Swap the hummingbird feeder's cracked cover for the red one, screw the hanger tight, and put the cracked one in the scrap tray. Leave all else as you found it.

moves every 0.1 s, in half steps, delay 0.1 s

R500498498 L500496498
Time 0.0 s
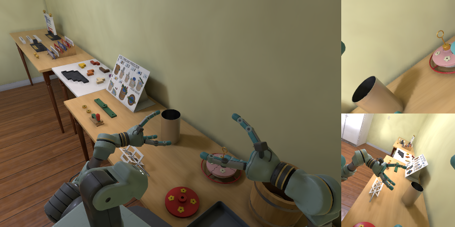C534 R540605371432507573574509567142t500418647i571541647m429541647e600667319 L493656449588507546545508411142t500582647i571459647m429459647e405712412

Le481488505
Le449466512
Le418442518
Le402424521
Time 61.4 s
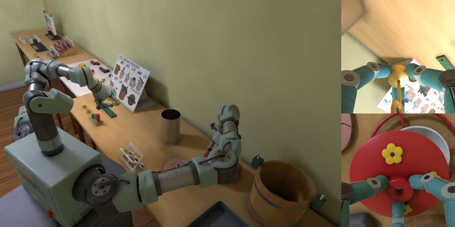C534 R566690447499600500599501490033t500476646i522512646m479512646e543634380 L432653502536582545422553466023t500520646i516491646m483490646e347611503

R525550521t500502499
R510556508
R502554501i497498498m503499499
R498544500
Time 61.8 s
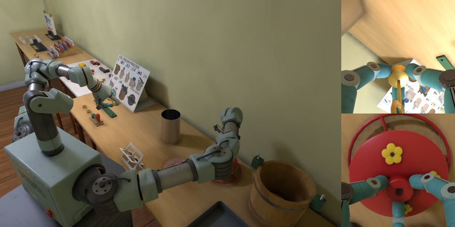C534 R569697450500600500599500490033t500476646i522513646m479513646e543637384 L432653502536582545422553466023t500520646i516491646m483490646e347611503

R498534499i496498498
R498520499t500503499i494497498m505498498
Rt500504499i493496498m506497498
R498502499t500505498i492496497
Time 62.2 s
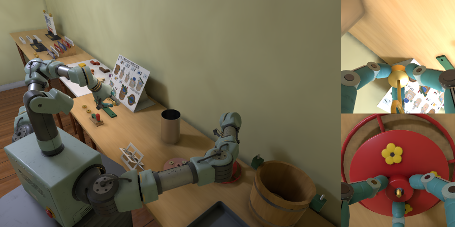C534 R569702450500600500599500490033t500476646i522512646m479513646e543640384 L432653502536582545422553466023t500520646i516491646m483490646e347611503

hold
Rt500504499i494497498
Rt500503499
Rt500502499i496498498m504498498
Rt500501500i498499500m501499500
Rt500499500i501500500m499500500
Rt500498500i502501500m498501500
R498494499t500497500i503502500m497502500
R498480499t500496500i503502500m496502500
R496462499t500495500i503502500m496502500 L498498500
R484444502502496500500t500496500m497502500 L500500510494494499500
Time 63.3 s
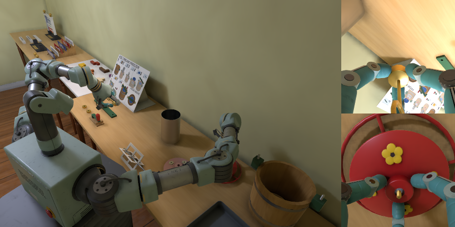C534 R569702450500600500599500490041t500472646i525514646m476514646e543640384 L432653502536582545422553466023t500520646i516491646m483490646e347611503

R466438506504490499500t500504500i497498500m503498500 L502502524487488499500
R430450515508480498500t500510500i491495500m509495500 L504506544480480501500
R394468523512470497500t500503499i495497499m505497499 L508508560471472501500
R365486530516460496500t500501500i499499500m501499500 L511510571467466502500
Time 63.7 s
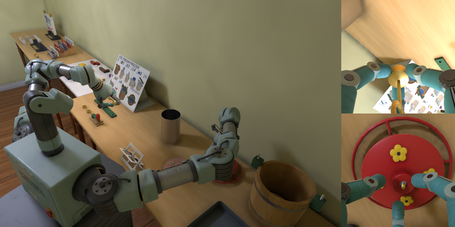C534 R566694451500600502600500493037t500475646i523513646m477513646e543636383 L433654505534584543424551460023t500520646i516491646m483490646e347612503

R348494534518454496500t500500501i499500500m501499500 L512510577466462502500
R340500536517452494500t500508498i492495497m509495497 L513510579466460502500
R336500537517452494500t500502500i498499500m502499500 L513510581466460504500
R336502537519452491500t500501500m501500500e494518528 L513512581468458505500
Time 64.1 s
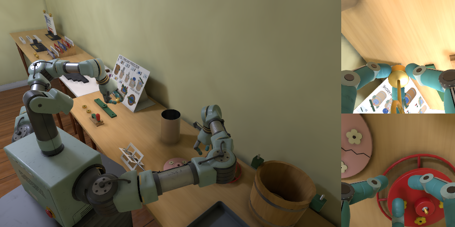C534 R543693457502599511598496518024t500480645i517510645m483510645e544637380 L435656517525591532434540437023t500520646i516491646m483490646e351614505

R336500537519450491500t500505499i494497498m506496498e491516539 L513512581469458507500
R336502535519450491500t500501501i500500501m500500501e487518550 L513512579471458509500
R336500537518452490500t500503499i495497499m504497499 L513510579471458509500
R337500541518452488500t500498501i503501502m496502502 L513512579472458511500
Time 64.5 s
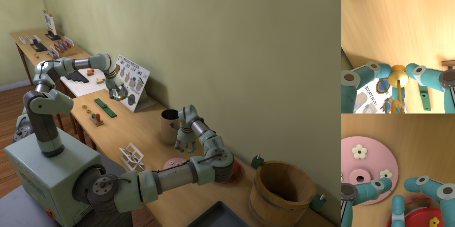C534 R522694462503598519592490538018t500483645i515509644m486508645e543638384 L436658528517596522446528420023t500520646i516491646m483490646e357614506

R340502546518452488500t500498501 L513512581472456511500
R346502559517452486500 L513514581474456512500
R353502572517452486500i501501501 L513512579477456514500
R360502587519452483500 L512510569480462513500
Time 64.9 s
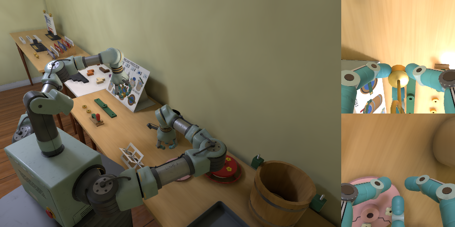C534 R498694469504596528579480558023t500480647i517509646m483510646e539639396 L438660539508599510464512407023t500520646i516491646m483490646e369614506

R367502596518452481500 L509508553484468512500
R370502601518454479500e414502621 L506502534
R370502603518454479500
R370502603517454477500
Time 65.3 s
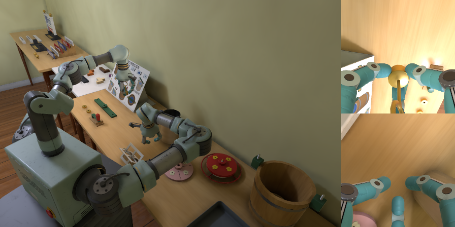C534 R478695482504593538561468572024t500480647i517510647m483510646e528637413 L439662549501600501481501402023t500520646i516490646m483490646e383615505

R370502603517456477500
R372502602517456475500
R372504602517456475500
R376506602517458475500e378510583
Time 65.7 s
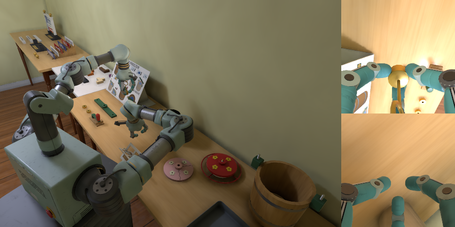C534 R459695498505589546539456581024t500480647i517510647m483510646e512637429 L439662550500600500483500402023t500520646i516490646m483490646e385615505

R383508596517460475500e383518571
R404506579515468478500
R428504558512476483500
R455500533
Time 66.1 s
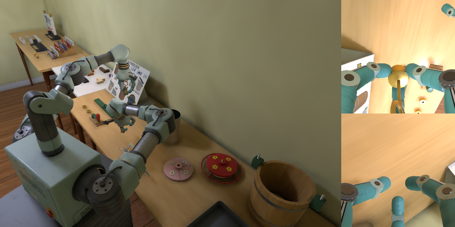C534 R441697513506584554516446583024t500480647i517510647m483510646e495638441 L439663550500600500483500402023t500520646i516490646m483490646e385616505

R477500516505492495500
hold
hold
hold
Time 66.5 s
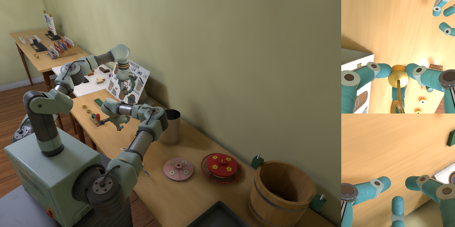C534 R436697518506582557508443582024t500480647i517510647m483510646e489638443 L439662550500600500483500402023t500520646i516490646m483490646e385616505

hold
hold
Li494504498m508503497
R501496496
hold
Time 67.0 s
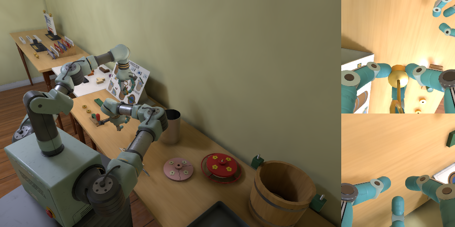C534 R436697518506582557508443581024t500480647i517510647m483510646e489638443 L439662550500600500483500402023t500520646i517491646m483490646e385616505

hold
Li494502497m505503497 B500499496
R501496496 Lt500496499m505503498 B500496485
Lm504503498 B499491468
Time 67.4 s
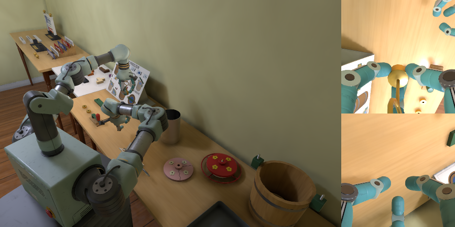C534 R436697517506582557508443581024t500480647i517510647m483510646e489638443 L440662550500600500482500402023t500519646i517491647m483490646e386616505

Lm505503498 B498485451
B497481437
L504494491i495502498 B497479429
Lt500497498i496502498m505503498 B497478425
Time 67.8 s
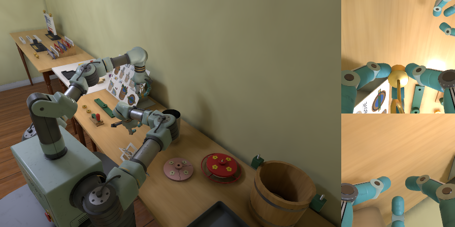C534 R460697507514582556520443579024t500480647i517510647m483510646e500638429 L468663539500600500468500405023t500519646i517490646m483490646e404615503

Lm504502498 B497479427
Lt500497499i496502499 B498481433
Lt500496499i494503498m506503498 B498484444
Lt500494498i491504496m509505496 B499488459
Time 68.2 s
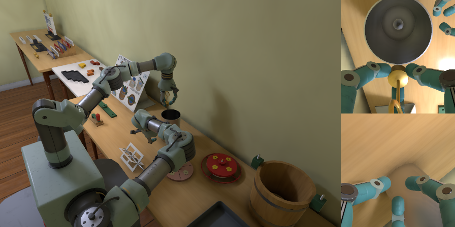C534 R489697488525582552535442574024t500480647i517510647m483510646e513638404 L503662518500600500451500413024t500520646i517490646m483490646e434615495

B499493476
Lt500495498i493503497m507504497 B500497488
Li494503498m506503498 B501495484
Lt500496498i495502498m505503498 B503491469
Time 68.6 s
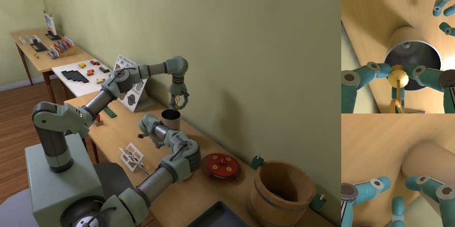C534 R498697481528582550539442572024t500480647i517510647m483510646e517638392 L514662509500600501445500417023t500519646i516490646m483490646e446616490

Lt500497499 B504486450
Li496502498m504503498 B505482437
B506479428
Lt500497499m504502498 B506478425
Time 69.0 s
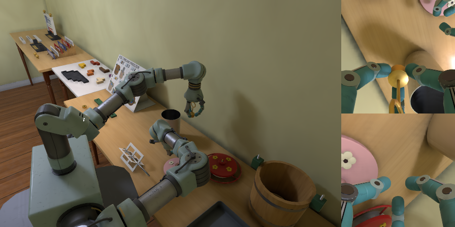C534 R517697464535582546549443565024t500480647i517510647m483510646e523638376 L537663490500600500434500425023t500520646i517490646m482490646e464616482

B505479427
B505481435
B504485447
B503489462
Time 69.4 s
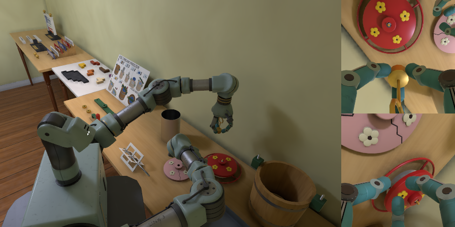C534 R539697437543582538561443555024t500480647i517510647m483510646e528638349 L564662458500600500421500439024t500520646i517490646m482490646e491615464

Li495502498m505502498 B501494479
hold
hold
hold
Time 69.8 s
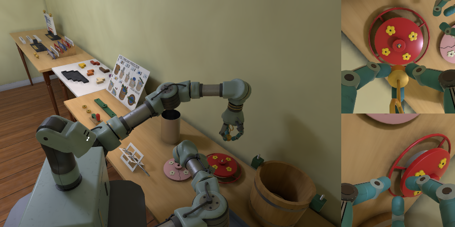C534 R544697429545582536564442551024t500480647i517510647m483510646e528638339 L570662449500600500417500444023t500520646i517490646m482490646e500615457

hold
hold
hold
hold
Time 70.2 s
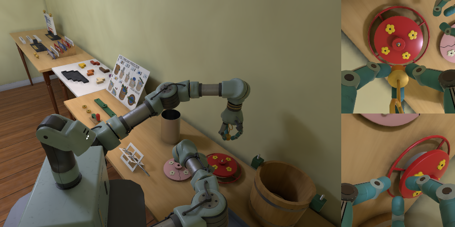C534 R544697429545582536564443552024t500480647i517510647m483510646e528638339 L570662449500600500418500443023t500520646i517490646m482490646e500616457

hold
R502508501500498500500 L496514499
R507522502 L496532499
R516542508500494500500 L496558499
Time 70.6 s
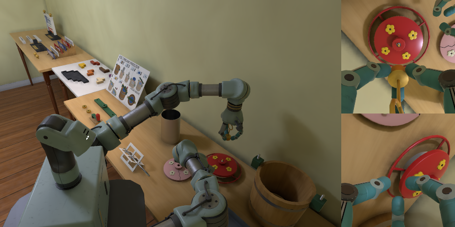C534 R544697429545582536563443552024t500480647i517510647m483510646e529638339 L570663449500600500418500443023t500520646i517490646m482490646e500616457

R522556515 L496576501
R527560520500494500500 L494588501
R527560520 L494590501
R525550519 L494582501
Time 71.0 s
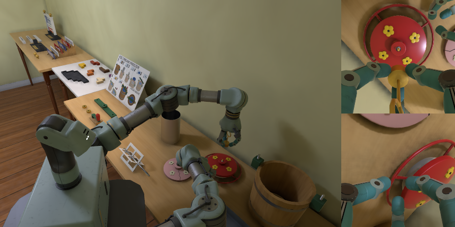C534 R548706432544582537562443554024t500480647i517510647m483510646e528644341 L569674450500600500418500443023t500520646i517490646m482490646e500621460

R518540516t500505500i496498500m503498500 L494568499
R513526509i495497500m504498500 L496544499
R507514504m504498500 L495524497
Rt500503499i496497498m504498499
